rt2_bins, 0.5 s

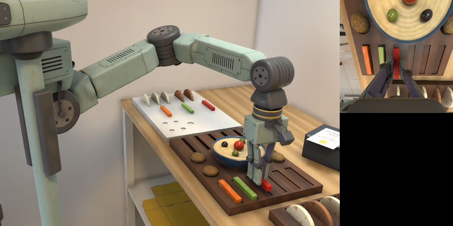R 467 -451 57, 0 0 -100, 86 -52 0, 13. Base. Camera -270 -729 517, 74 55 -38, 60 -80 2

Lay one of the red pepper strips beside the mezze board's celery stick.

0 128 128 116 128 128 128 230 128 128 128
